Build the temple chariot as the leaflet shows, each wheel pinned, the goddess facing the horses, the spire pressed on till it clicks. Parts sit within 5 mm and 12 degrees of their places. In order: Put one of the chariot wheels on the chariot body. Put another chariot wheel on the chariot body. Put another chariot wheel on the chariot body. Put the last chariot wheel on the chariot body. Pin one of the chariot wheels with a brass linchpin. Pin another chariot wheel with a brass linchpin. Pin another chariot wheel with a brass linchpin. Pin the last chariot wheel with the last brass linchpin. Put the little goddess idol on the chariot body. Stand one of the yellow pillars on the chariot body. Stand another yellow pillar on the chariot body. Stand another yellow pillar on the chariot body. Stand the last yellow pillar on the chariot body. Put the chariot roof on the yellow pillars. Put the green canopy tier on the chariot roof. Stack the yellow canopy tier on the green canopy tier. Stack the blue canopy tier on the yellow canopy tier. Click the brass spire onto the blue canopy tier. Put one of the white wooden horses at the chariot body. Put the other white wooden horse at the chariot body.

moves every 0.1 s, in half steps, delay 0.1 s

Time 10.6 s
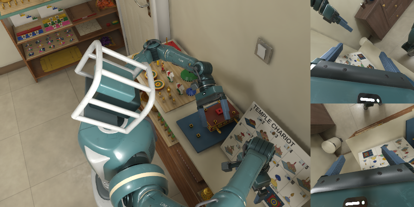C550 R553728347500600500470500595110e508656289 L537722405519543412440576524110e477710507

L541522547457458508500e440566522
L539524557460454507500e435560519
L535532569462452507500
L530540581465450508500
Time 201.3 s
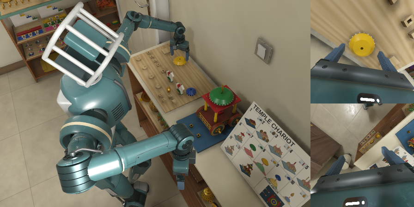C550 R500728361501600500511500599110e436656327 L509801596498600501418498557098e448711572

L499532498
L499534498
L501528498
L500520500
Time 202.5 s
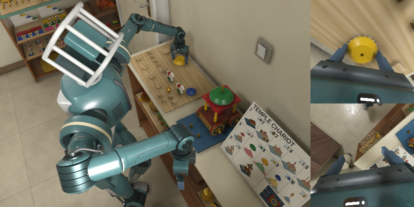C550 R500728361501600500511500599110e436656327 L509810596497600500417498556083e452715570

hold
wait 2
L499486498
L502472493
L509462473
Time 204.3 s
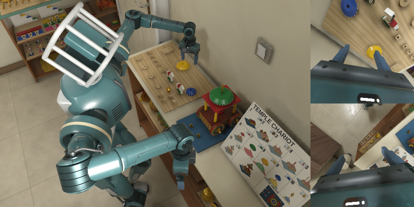C550 R500728361501600500511500599110e436656327 L522780561498600499419499559074e450709571

L479546558501498498500
L473562572499498498500
L475566572499498498500
L478562562501498498500
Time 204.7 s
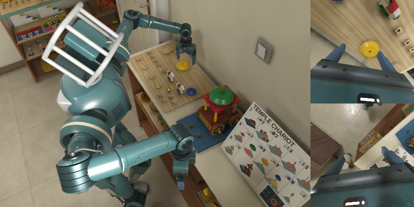C550 R500728361501600500511500599110e436656327 L517791574498600499418499558098e447709572

L483550549501498498500
L487536535
L493524521
L496514509
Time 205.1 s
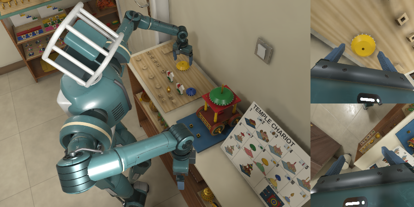C550 R500728361501600500511500599110e436656327 L513800583500600500418500557098e447711572

L499506504
hold
hold
L499516498501498502500
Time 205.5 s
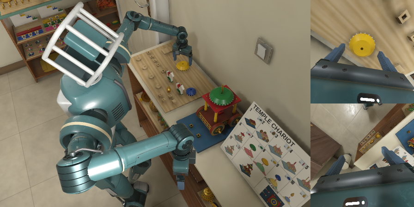C550 R500728361501600500511500599110e436656327 L513802584500600500418500557098e448711572

L499530498
L499532498501500502500
L500524500
L502518499
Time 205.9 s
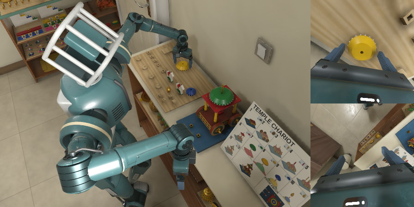C550 R500728361501600500511500599110e436656327 L513807584498600500418499557098e450713571

L500514500
hold
hold
L500500500500500500474
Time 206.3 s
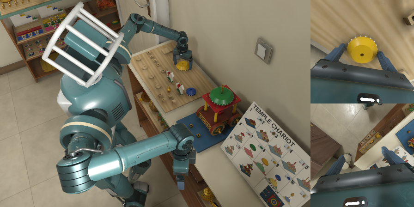C550 R500728361501600500511500599110e436656327 L513810584498600500418499557098e451715571

hold
hold
hold
hold
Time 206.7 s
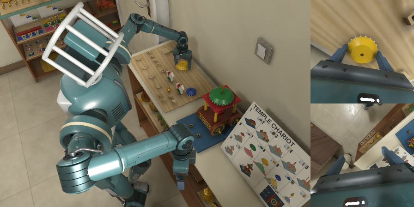C550 R500728361501600500511500599110e436656327 L513810584498600500418498557084e451715571

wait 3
L501484498
L502468493
L506454477
L513444459
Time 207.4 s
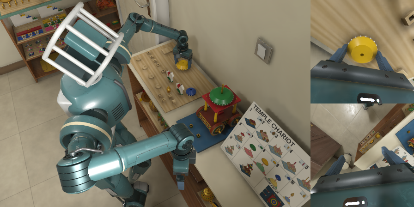C550 R500728361501600500511500599110e436656327 L513806583498600500418498557083e450713571

L522430438
L527424421
L529424414498500501500
L531424412
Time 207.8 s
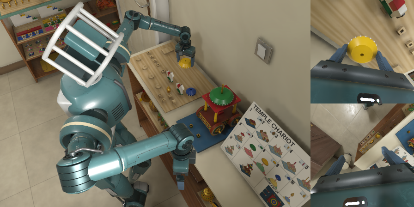C550 R500728361501600500511500599110e436656327 L518792571499600501417498556083e448710572

L531426412498502501500
L532428410500506500500
L532430410500514500500e546498487
L532430408500518500500
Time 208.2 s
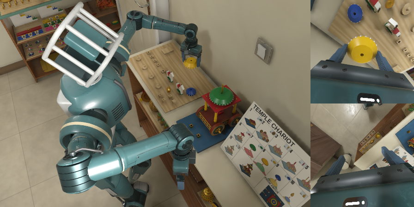C550 R500728361501600500511500599110e436656327 L525776552499600500419499558083e453711570

L532430408500520500500
L534432407500520500500
L535434407500520500500
L533436405500520500500
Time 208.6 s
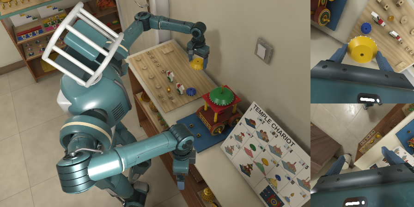C550 R500728361501600500511500599110e436656327 L532760532499600501428499569083e465710565

L532438403498518501500e572482452
L534438403498518501500
L536440402500520500500
L536444402499520498500
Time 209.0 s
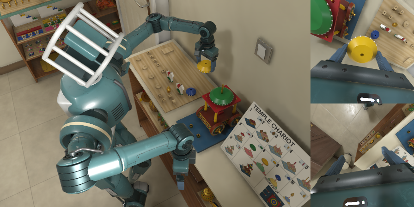C550 R500728361501600500511500599110e436656327 L540746511499600501438499579083e481707555

L537446398499520498500
L536454400500520500500e553454422
L532468408500516500500
L529482421499512498500
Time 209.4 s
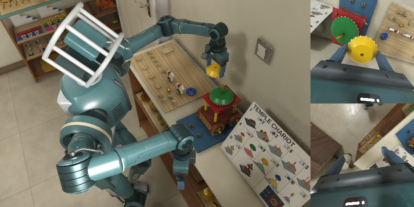C550 R500728361501600500511500599110e436656327 L548735489499600501451498587083e495700538

L522502440499508498500
L516514456499504498500
L511516472
L506510486
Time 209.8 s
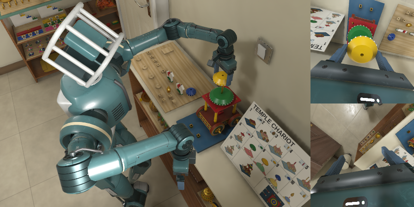C550 R500728361501600500511500599110e436656327 L553734475500600502456499590083e501698526

L503506495500500500500
L500502500
hold
hold
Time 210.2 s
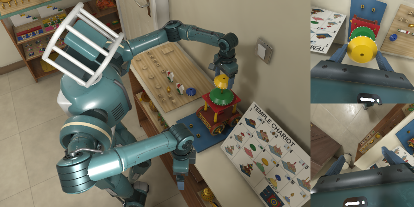C550 R500728361501600500511500599110e436656327 L554736473500600502457499590083e502699524

L500502500
L498506501
L498510501501500502500
L498512501
L498512501
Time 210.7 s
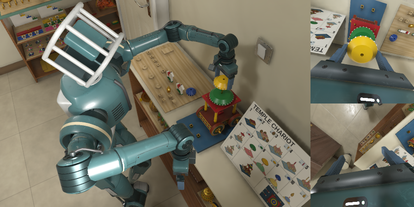C550 R500728361501600500511500599110e436656327 L553737473500600502457498590083e502699525

L498510501
L500510500
L500510500
L500510500
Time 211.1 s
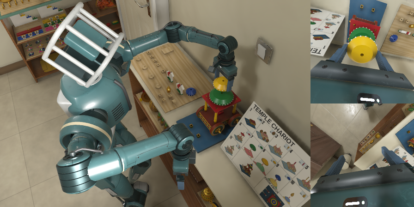C550 R500728361501600500511500599110e436656327 L553740473499600502457498590083e502700525

L500510500
L500508500
hold
hold
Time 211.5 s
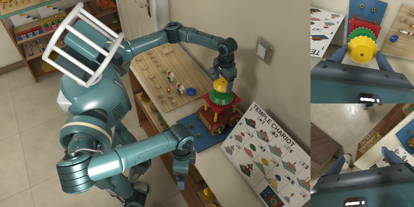C550 R500728361501600500511500599110e436656327 L553741473499600502457498590083e502701525

hold
L500520500
L500540500
L501550502e498518507
L499548502e496514509
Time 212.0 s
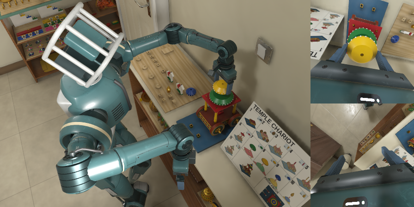C550 R500728361501600500511500599110e436656327 L553746473499600502457498590083e502704526

L498536501
L500522500
L500510500
hold
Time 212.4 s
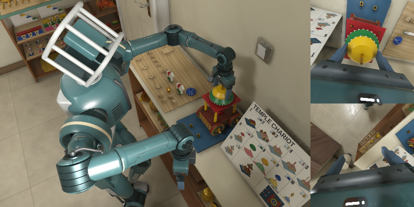C550 R500728361501600500511500599110e436655327 L553754473500600502457498590083e501706527

hold
hold
L500500500500500500513
hold
hold
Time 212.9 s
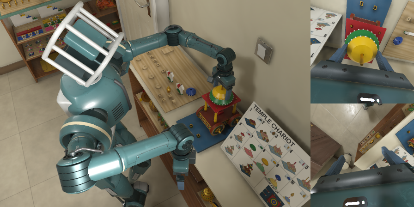C550 R500728361501600500511500599110e436655327 L553754473500600502457498590084e501707527

hold
L500488500
L500468500
L501450502
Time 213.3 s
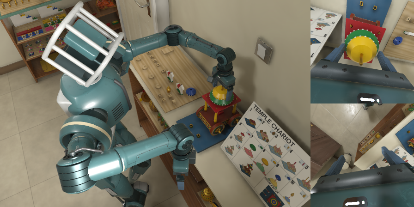C550 R500728361501600500511500599110e436655327 L553753473500600502457498590096e501706527

L502442508500498500500
L506442519500494500500
L508446535500490500500
L509462560500486500500
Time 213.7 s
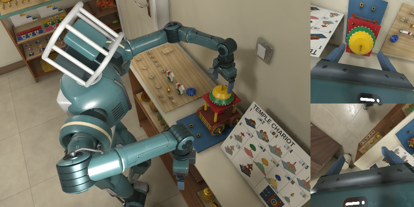C550 R500728361501600500511500599110e436655327 L554742475500600502455498589096e501701527

L506488586500482500500
L498518601501478502476e466504562
L486544604501476502500
L476562596502474499500
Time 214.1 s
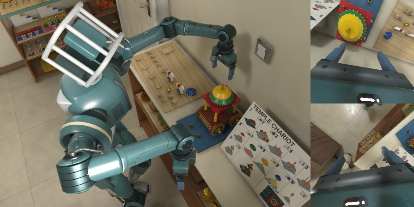C550 R500728361501600500511500599110e436656327 L554738492499600502443498582095e496700536

L467576587502474499500
L458584577500474500500
L450588566500474500500
L446590559500476500500
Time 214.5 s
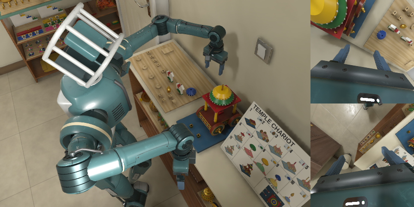C550 R500728361501600500511500599110e435656327 L547754511499600502429498570072e485707551

L444592550501480502500
L443594541501484502500e448514536
L440600536500490500500
L444596531
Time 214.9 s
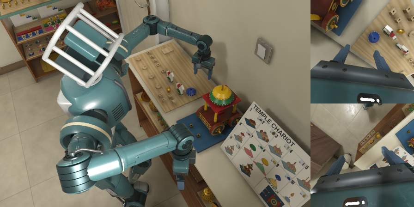C550 R500728361501600500511500599110e436656327 L535775523498600502419497558072e472713561

L450592521
L460580514
L474564510
L485542504
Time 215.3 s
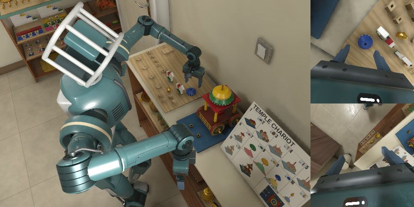C550 R500728361501600500511500599110e436656327 L524794528498600502418498557072e464716565

L492526502
L496514501
hold
L500500500
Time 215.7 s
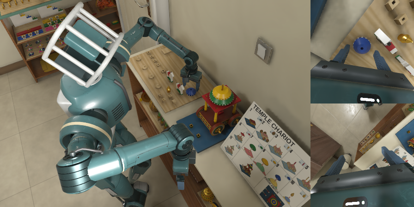C550 R500728361501600500511500599110e436656327 L521801528498600501418498557072e463717565

hold
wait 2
L502516499500498500500
L502532499
L502534499
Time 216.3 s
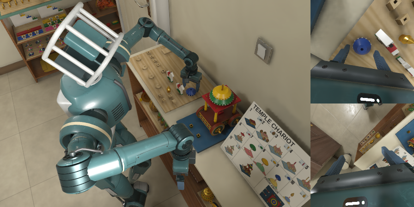C550 R500728361501600500511500599110e436656327 L522804528498600502418498556072e464718565

L500526500
L500520500
L500514500
hold
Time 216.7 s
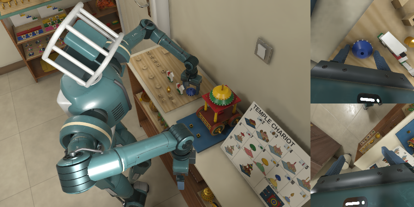C550 R500728361501600500511500599110e436656327 L522809528498600502418498556072e465720564

L500502500
L500500500500500500476
hold
L500500500
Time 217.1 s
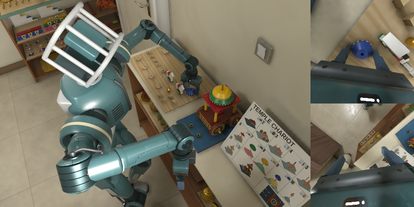C550 R500728361501600500511500599110e436656327 L522809528498600502418498557064e466721564

hold
hold
hold
L501480498
L503454495
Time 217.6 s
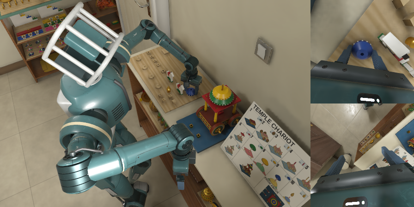C550 R500728361501600500511500599110e436656327 L522809528498600502418498557059e466721564

L507428488
L514410477e503472503
L519400465
L525396455
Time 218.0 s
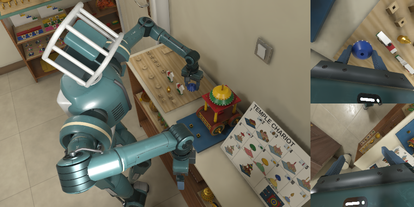C550 R500728361501600500511500599110e436656327 L524795526499600502417498556059e465716565

L527398449
L530400446
L531406443
L536404438
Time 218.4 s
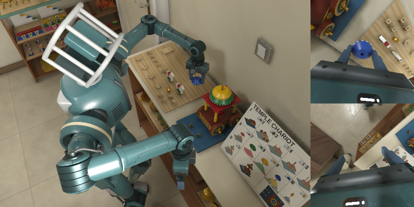C550 R500728361501600500511500599110e436656327 L529773515499600502417498556059e472713562

L536410438e556472457
L537412435e559466452
L538414431e555466445
L540418428e558466433
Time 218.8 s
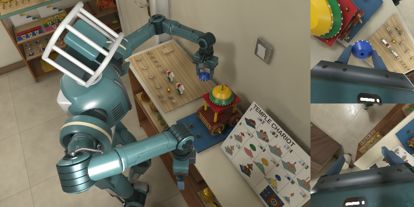C550 R500728361501600500511500599110e436655327 L538752501499600502417498556059e484707552

L543424425
L543434425
L539452433498500499500
L533474442
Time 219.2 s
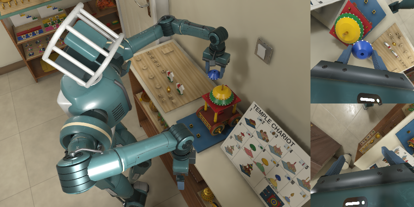C550 R500728361501600500511500599110e435656327 L547736485499600502417497556059e496699536

L527500455
L521516465
L514518477
L507512488
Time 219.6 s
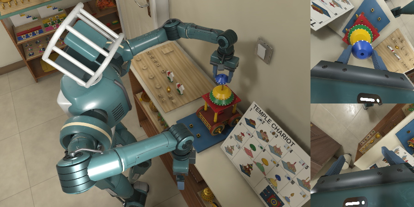C550 R500728361501600500511500599110e436656327 L553734475499600502417498556059e501698526

L503506495
hold
hold
L500502500
L500506500
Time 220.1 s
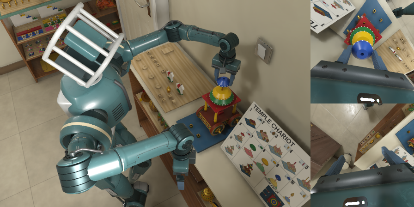C550 R500728361501600500511500599110e436656327 L554736473499600501417499556059e502699524

L498508501502500499500
L499510502
L499510502
L500512500501500502500
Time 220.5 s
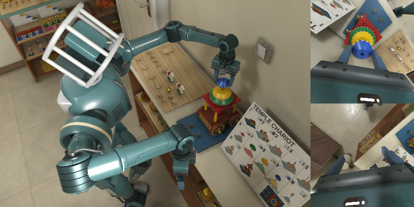C550 R500728361501600500511500599110e436656327 L554737473500600502417499556059e502699524

L500512500
L500510500
L500510500
L500510500
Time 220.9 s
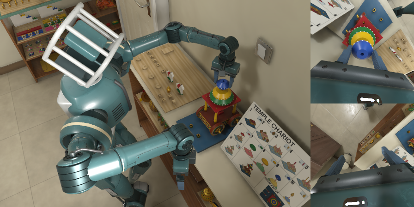C550 R500728361501600500511500599110e435656327 L554740473499600503417498556059e502701524

L500508500
L500504500
hold
hold
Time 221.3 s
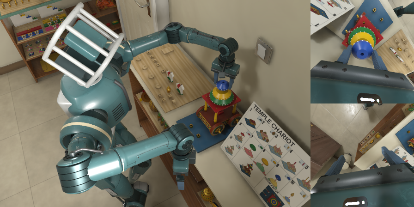C550 R500728361501600500511500599110e435656327 L554741473499600503417498556059e502701524

L500512500
L500524500
L499528502e498506507
L499522502
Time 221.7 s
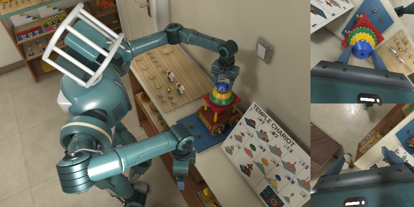C550 R500728361501600500511500599110e435656327 L554745473499600503417498556059e502703525

L500516500
L500512500
hold
L500502500
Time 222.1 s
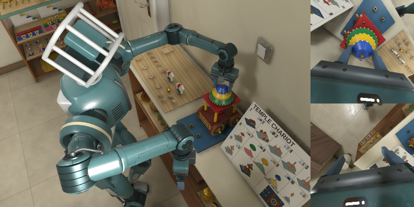C550 R500728361501600500511500599110e436656327 L553748473499600502417498556059e502704526

hold
hold
L500500500500500500513
hold
hold
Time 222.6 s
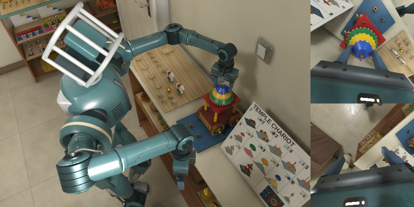C550 R500728361501600500511500599110e436656327 L553748473499600502417498556066e502704526

hold
L500490500
L500470500
L498456501
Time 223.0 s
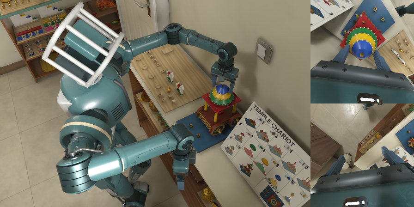C550 R500728361501600500511500599110e436656327 L553746474499600502417498556072e502704526

L493454504
L485458513498500501500
L471462523495498504500
L453472541491496505500
